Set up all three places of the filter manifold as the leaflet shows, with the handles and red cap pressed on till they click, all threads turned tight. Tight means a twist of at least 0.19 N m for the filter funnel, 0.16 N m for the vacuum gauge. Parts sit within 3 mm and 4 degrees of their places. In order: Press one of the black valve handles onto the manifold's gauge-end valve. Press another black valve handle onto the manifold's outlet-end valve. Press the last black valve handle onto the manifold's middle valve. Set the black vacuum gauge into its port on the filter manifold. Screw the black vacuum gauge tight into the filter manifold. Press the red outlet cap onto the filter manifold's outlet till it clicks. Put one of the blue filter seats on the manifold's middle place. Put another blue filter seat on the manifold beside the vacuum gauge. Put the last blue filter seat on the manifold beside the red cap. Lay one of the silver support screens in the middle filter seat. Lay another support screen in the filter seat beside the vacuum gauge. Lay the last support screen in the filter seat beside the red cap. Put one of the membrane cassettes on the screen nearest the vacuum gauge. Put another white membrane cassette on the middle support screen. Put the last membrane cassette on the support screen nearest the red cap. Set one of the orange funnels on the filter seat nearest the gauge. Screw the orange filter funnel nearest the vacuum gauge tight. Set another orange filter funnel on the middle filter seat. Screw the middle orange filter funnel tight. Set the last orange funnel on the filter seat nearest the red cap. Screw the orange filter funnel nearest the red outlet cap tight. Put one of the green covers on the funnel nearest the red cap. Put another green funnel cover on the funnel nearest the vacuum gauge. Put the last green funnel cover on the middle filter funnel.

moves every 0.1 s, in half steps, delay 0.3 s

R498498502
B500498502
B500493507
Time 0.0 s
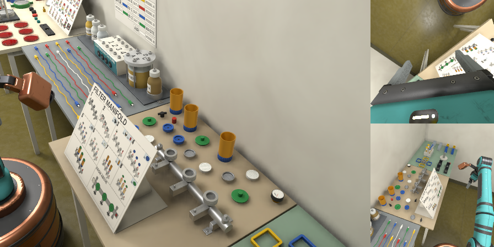C538 R388640408500600500493500600110

B500485514
B500478521
B500471528
B501464535
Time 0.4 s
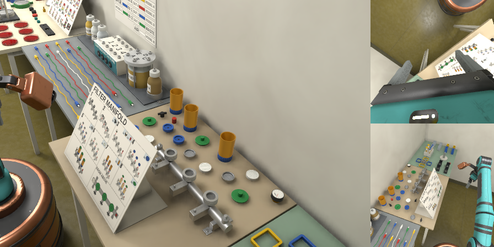C538 R390640407500600500492500600110

B502457541
B502452546
B502447551
B502442556
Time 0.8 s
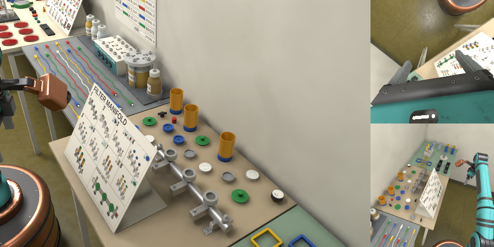C538 R401640404500600500483500599110

B503437561
B503434564
B503432566
B504430568
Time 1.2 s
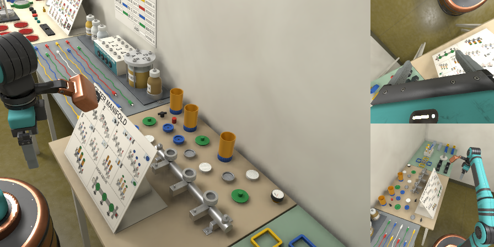C538 R420640400500600500467500595110

B504428570
B504427570
B504428569
B504430568
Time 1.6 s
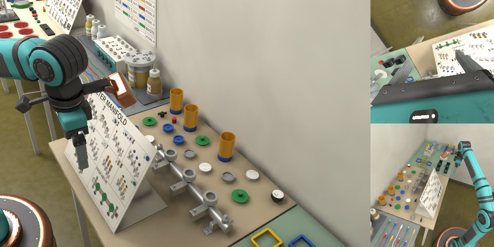C538 R448640401500600500447500585110

R496496502 B504431567
B503434565
B503437561
B503441557
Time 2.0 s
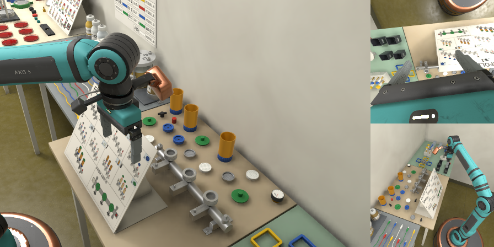C538 R470640405500600500432500574110

B502445553
B501451548
B501457542
B501463536
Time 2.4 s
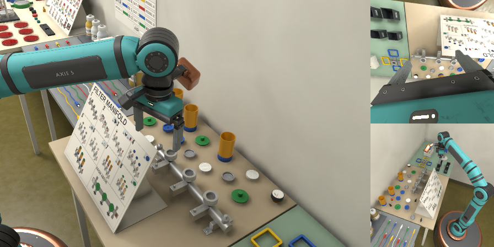C538 R491640414500600500420500560110

B501469529
B501476523
B500484516
B500491509
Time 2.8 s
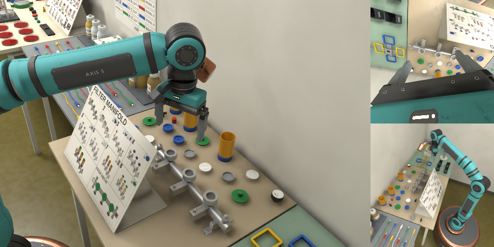C538 R503640422500600500413500550110

hold
hold
hold
hold
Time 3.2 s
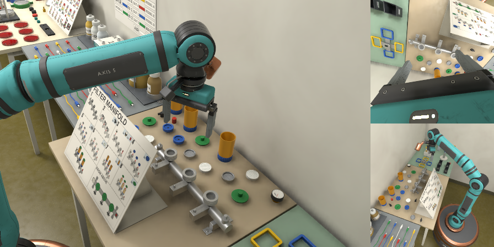C538 R507640425500600500411500546110

E499501
E493515
E481541
E466575
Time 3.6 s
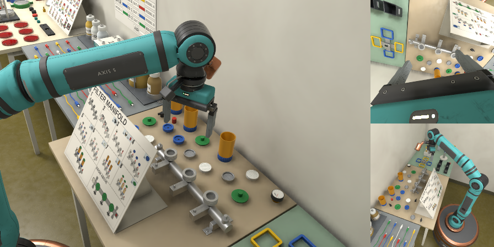C538 R507640425500600500411500546110

E452606
E442628
E438635
E441628
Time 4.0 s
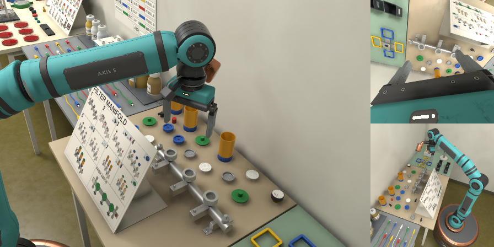C538 R507640425500600500411500546110

E451607
E466574
hold
hold
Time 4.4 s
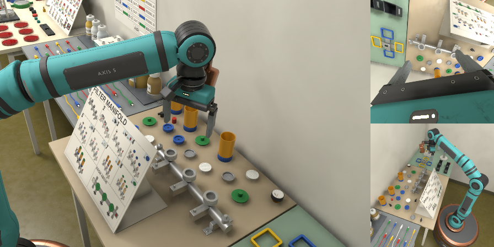C538 R507640425500600500411500546110

hold
hold
hold
hold
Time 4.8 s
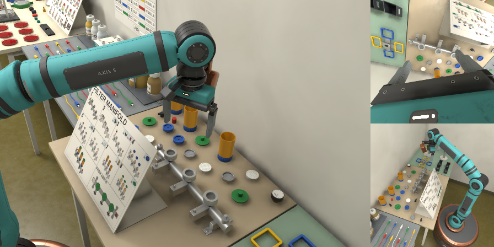C538 R507640425500600500411500546110

hold
R498498510500504500460
R502498526500508500460
R505500556500516500460
R508502585500522500474
R504502615500532500500
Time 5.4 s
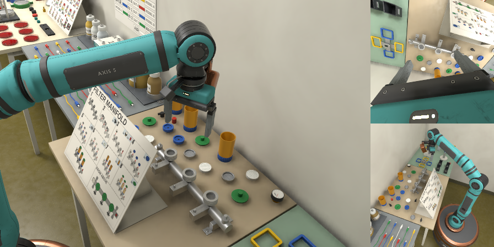C538 R508640426500600500412500547093

R496502637500538500500
R483500651502542499500
R469500652502542499500
R461498637501540499500
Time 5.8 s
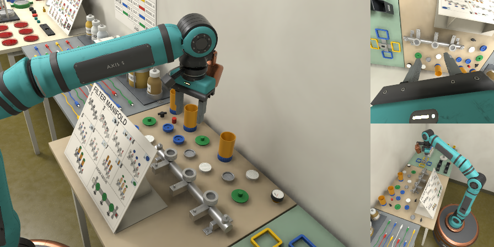C538 R509641441500600500420500559056

R458498616501534499500
R464496583501526498500
R472496554503516500500
R483496527502510501500
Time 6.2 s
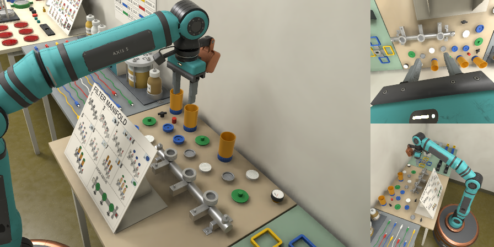C538 R505641466500600499436500577056

hold
hold
hold
R496498499
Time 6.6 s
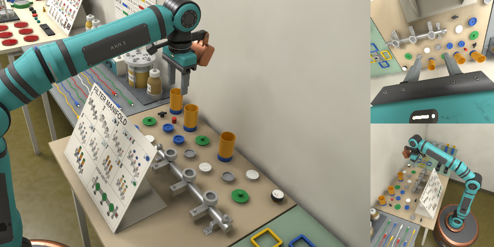C538 R501641475500600500444500583056

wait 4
R496494499
R494494498
hold
hold
hold
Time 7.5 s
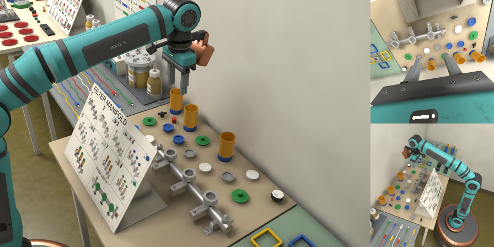C538 R501641475500600500444500583056

hold
B501503498
B502508493
B503515487
B505521482
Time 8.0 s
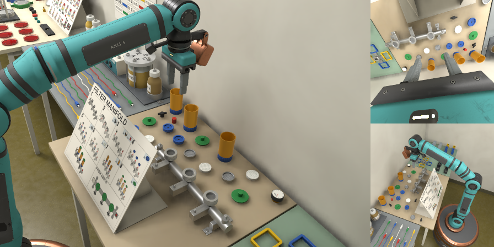C538 R500641475500600500445500583056

B506527477
B508532472
B509538468
B511544463
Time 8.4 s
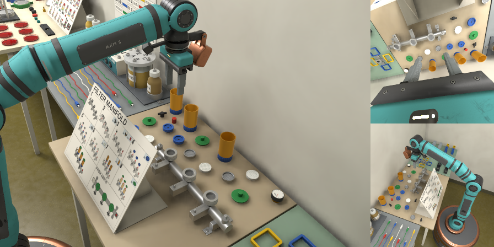C538 R498640474500600500448500586056

B513548459
B514552455
B515557451
B516561448
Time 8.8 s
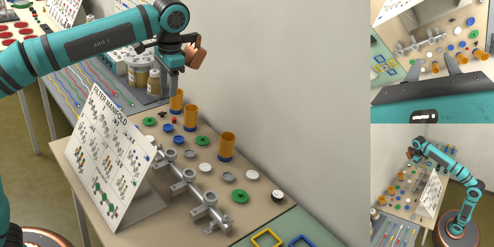C538 R493640471500600500457500590056

B517563445
B518565443
B519568441
B519570440
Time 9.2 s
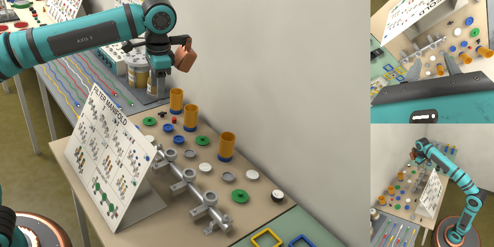C538 R485640469500600500471500596056

B519571439
B519571439
B520570439
B520570439
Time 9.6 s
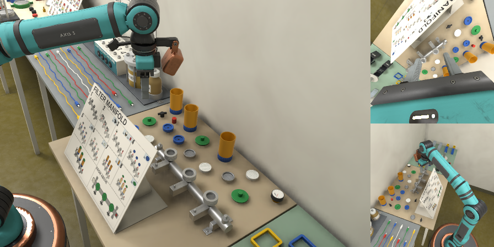C538 R475640468500600500489500599056

B519569440
B518567442
B518565444
B517562446
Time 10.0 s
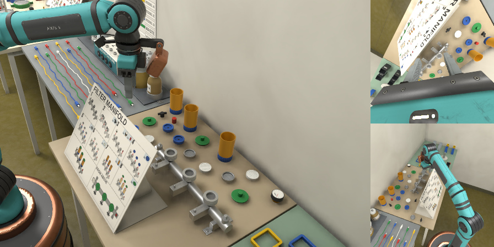C538 R464641469500600500510500600056

B516559449
B514555453
B513551456
B512546460
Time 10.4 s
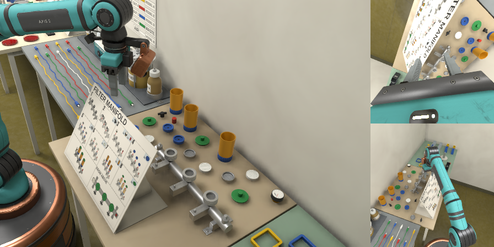C538 R456640471500600500524500597056

B511541464
B509536469
B507530474
B505524479
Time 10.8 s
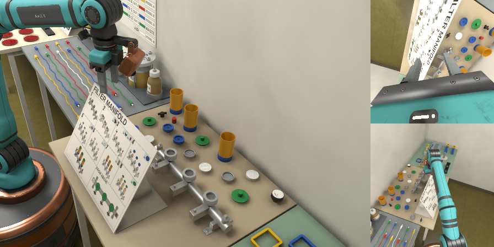C538 R449640473500600500536500593056

B504518484
B503512490
B502506495
hold
